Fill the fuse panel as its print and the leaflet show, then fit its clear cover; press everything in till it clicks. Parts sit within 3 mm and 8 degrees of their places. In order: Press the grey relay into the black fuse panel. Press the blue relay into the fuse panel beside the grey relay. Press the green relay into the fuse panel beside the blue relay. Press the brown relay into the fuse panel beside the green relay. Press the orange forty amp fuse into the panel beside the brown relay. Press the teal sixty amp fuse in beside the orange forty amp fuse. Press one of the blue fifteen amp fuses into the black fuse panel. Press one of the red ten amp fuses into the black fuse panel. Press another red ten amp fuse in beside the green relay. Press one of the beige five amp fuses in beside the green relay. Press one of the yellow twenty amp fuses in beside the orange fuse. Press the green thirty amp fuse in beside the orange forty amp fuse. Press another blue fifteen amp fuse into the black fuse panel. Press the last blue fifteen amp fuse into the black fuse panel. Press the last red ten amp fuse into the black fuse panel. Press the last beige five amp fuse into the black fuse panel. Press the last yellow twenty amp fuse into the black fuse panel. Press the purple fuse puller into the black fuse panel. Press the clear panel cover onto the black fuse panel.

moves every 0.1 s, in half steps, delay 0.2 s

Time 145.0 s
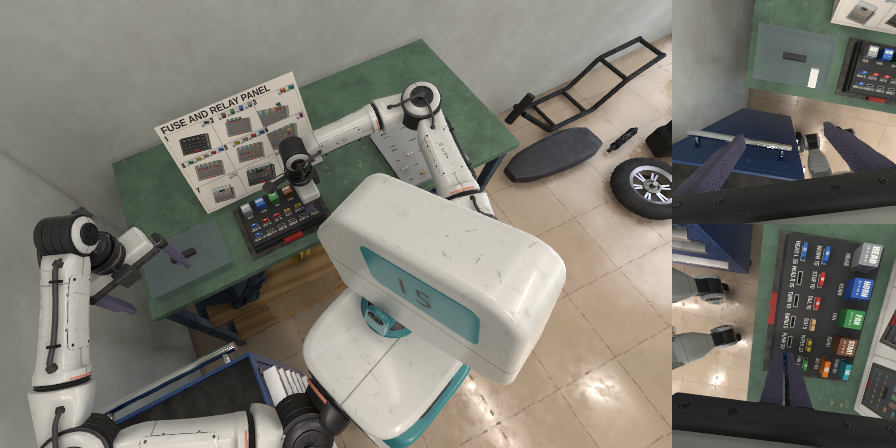C564 R460728366501600499455501589004e531649388 L395680300500600500571500571128e405635229

R412502461
R430508470
R449512481
R473510492
R490502497
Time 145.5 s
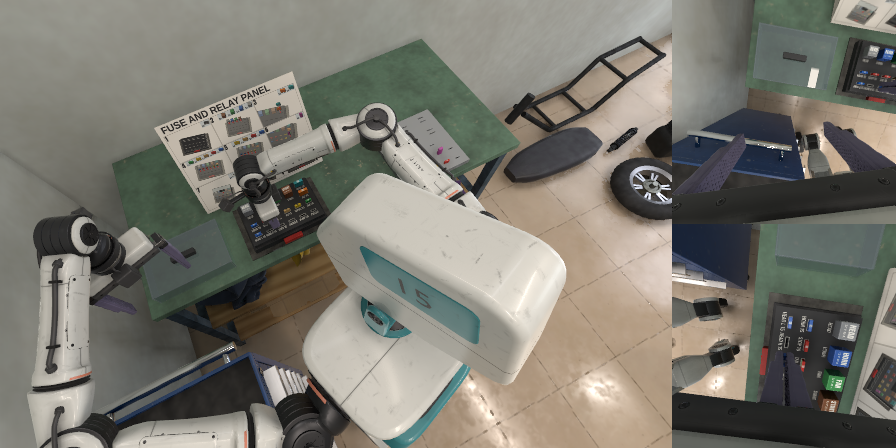C564 R440729357501600500455500590004e511652376 L395680300500600500571500571128e405635229

R500500500
hold
R499502502
R500508500
R500516500
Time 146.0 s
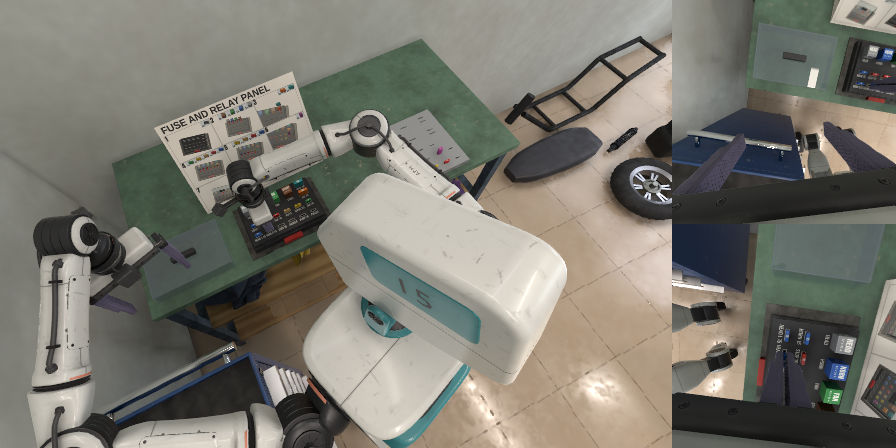C564 R438730357500600500455500590004e510652375 L395680300500600500571500571128e405635229

R502520501
R502518501
R499518502
R499520502
hold
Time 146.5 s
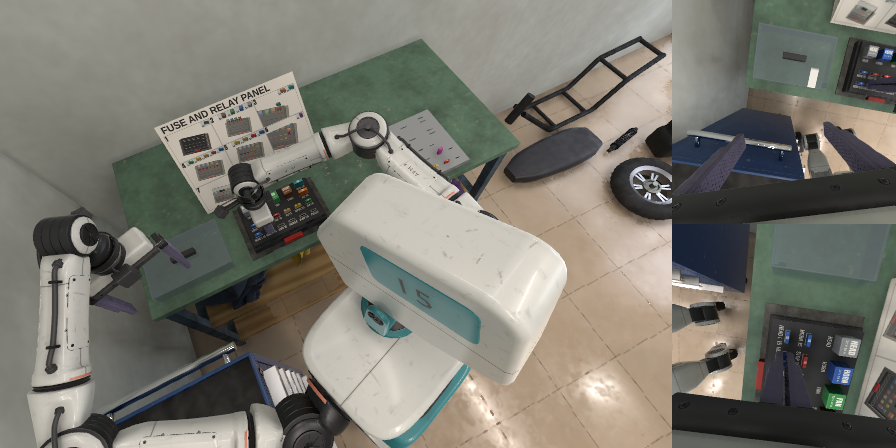C564 R438733357500600500455500590004e510654376 L395680300500600500571500571128e405635229

hold
R499504502
R499496502
hold
hold
hold
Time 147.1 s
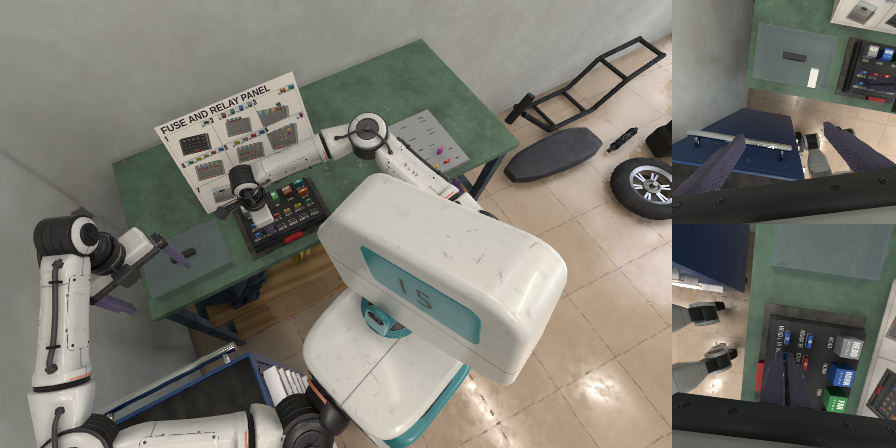C564 R438734357500600500455500589004e510655375 L395680300500600500571500571128e405635229

R499496502500500500515
R499496502500500500513
hold
R500496500502500501500
hold
hold
